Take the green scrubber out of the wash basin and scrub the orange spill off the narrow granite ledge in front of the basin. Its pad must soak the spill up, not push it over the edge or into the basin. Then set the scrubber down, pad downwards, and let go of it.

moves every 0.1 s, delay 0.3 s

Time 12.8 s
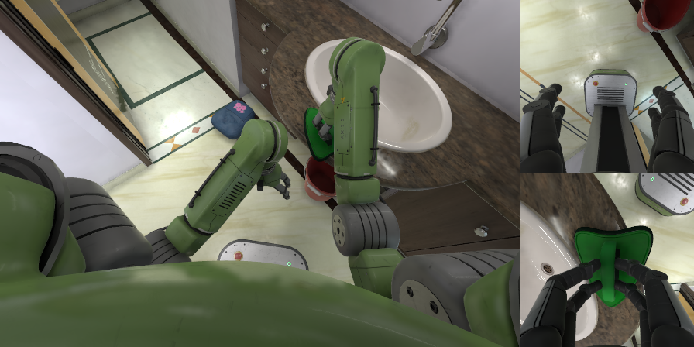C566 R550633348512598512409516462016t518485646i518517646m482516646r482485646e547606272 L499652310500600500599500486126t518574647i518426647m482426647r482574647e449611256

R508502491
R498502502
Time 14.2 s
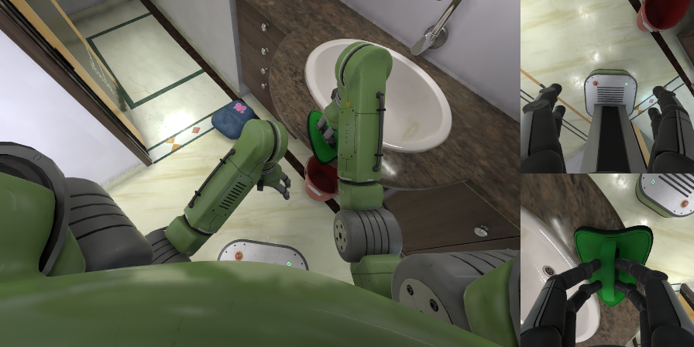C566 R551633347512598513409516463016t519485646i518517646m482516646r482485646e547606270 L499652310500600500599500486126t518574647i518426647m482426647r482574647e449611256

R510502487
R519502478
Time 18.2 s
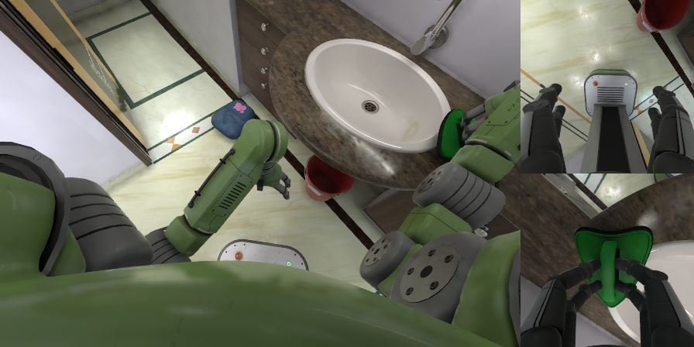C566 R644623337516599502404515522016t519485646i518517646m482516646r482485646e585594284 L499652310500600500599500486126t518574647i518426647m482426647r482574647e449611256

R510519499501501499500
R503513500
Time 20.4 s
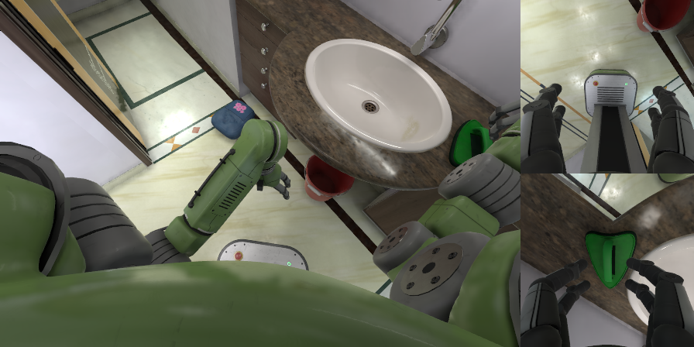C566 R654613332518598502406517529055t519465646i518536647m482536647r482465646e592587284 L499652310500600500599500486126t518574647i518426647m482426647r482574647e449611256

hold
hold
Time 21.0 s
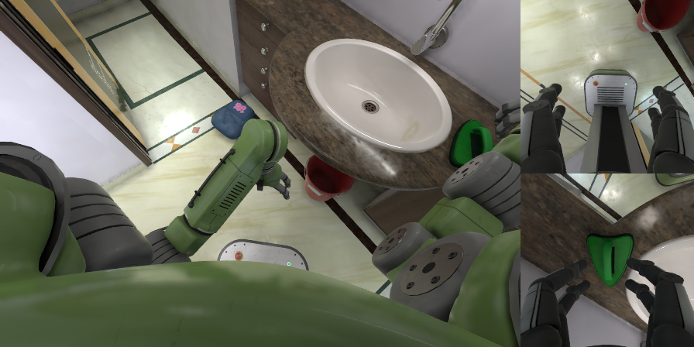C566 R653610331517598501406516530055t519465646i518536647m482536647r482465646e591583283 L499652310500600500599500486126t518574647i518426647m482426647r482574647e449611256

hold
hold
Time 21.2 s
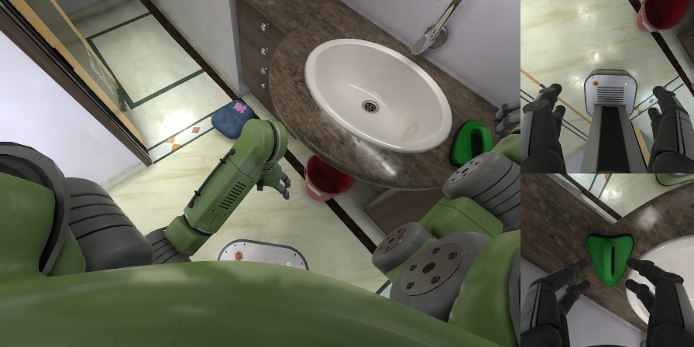C566 R653610331517598501406516530055t519465646i518536647m482536647r482465646e591583283 L499652310500600500599500486126t518574647i518426647m482426647r482574647e449611256

hold
hold
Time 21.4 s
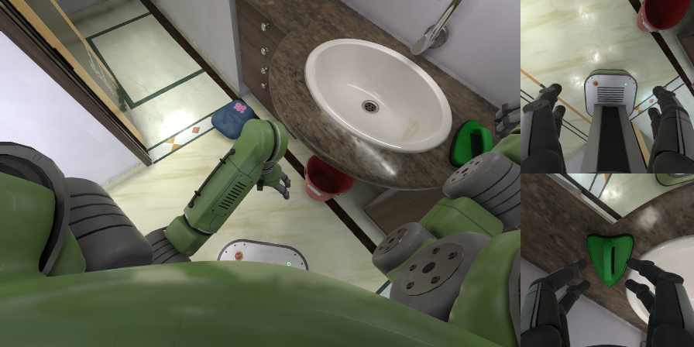C566 R653610331517598501406516529055t519465646i518536647m482536647r482465646e591583283 L499652310500600500599500486126t518574647i518426647m482426647r482574647e449611256

hold
R499499499
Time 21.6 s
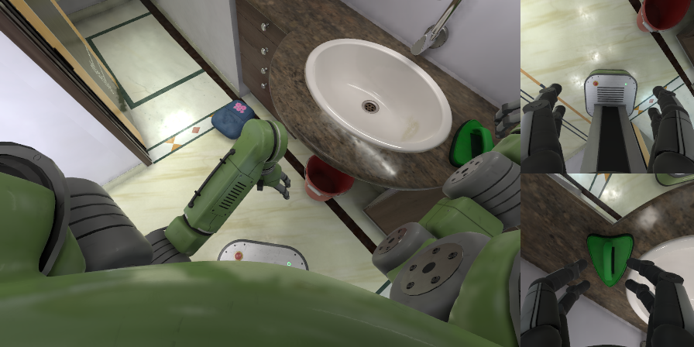C566 R653610331517598501406516529055t519465646i518536647m482536647r482465646e591583283 L499652310500600500599500486126t518574647i518426647m482426647r482574647e449611256

hold
hold
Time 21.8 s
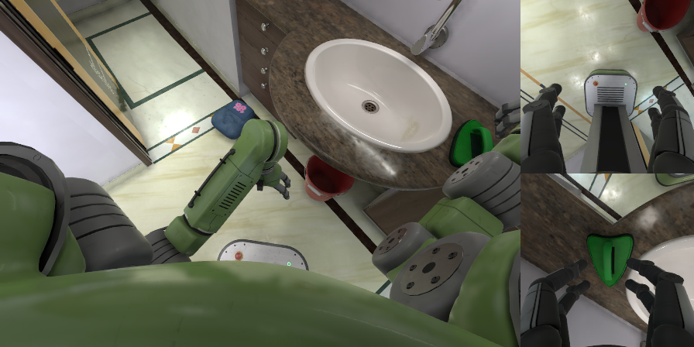C566 R653610331517598501406516529055t519465646i518536647m482536647r482465646e591583283 L499652310500600500599500486126t518574647i518426647m482426647r482574647e449611256

hold
hold
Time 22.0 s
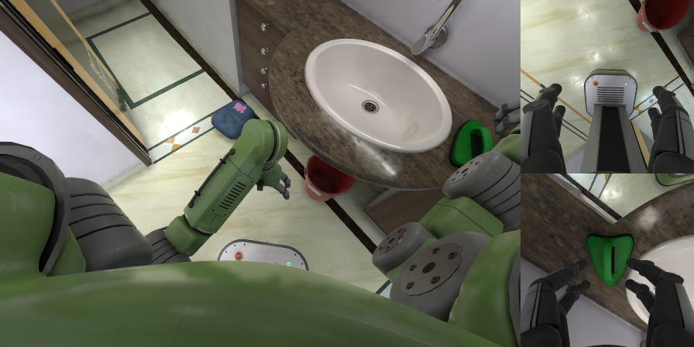C566 R653610331517598501406516529055t519465646i518536647m482536647r482465646e591583283 L499652310500600500599500486126t518574647i518426647m482426647r482574647e449611256

hold
hold
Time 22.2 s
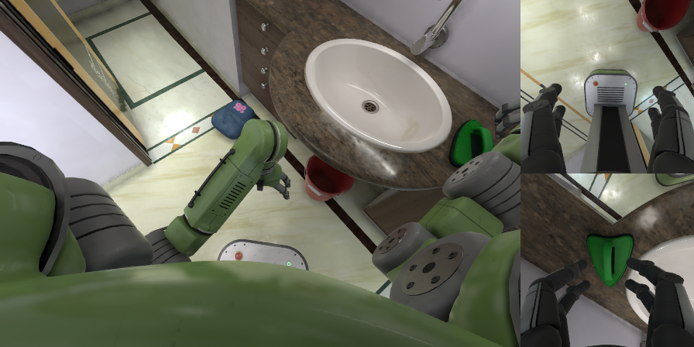C566 R653610331517598501406516529055t519465646i518536647m482536647r482465646e591583283 L499652310500600500599500486126t518574647i518426647m482426647r482574647e449611256

done
